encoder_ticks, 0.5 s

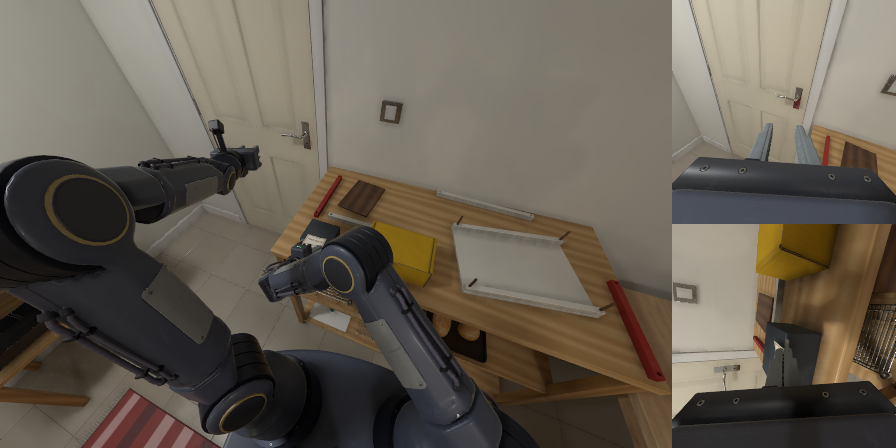R joints -57 79 7 81 -95 75 -148, 469 191 952, 88 -22 -42, -46 -16 -87, 0. L joints -37 10 -61 107 -30 -14 17, 576 422 1234, 94 23 -27, 23 -97 0, 30. Torso joints 574. Base. Head 14 48. Camera 50 22 1586, 64 16 -75, 25 -97 0
1403,2943,2125,2971,967,2905,367,0,1631,2158,1357,3264,1708,1887,2239,30,574,0,0,2048,2210,2596

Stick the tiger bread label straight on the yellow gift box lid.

1391,2912,2130,2961,983,2917,328,0,1634,2160,1359,3264,1706,1885,2242,30,574,0,0,2048,2210,2596
